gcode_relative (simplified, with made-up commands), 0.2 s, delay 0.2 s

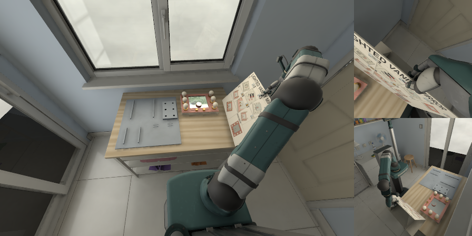R 504 -388 1057, 9 59 -80, -10 -80 -60, 0, tips 16 39 124, 26 51 125, 3 52 124. Base. Head -5 52. Camera 15 166 1528, 61 -6 -79, -9 -100 0

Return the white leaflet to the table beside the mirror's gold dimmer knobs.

G91 G1 X-0.6 Y0.4 Z26.1
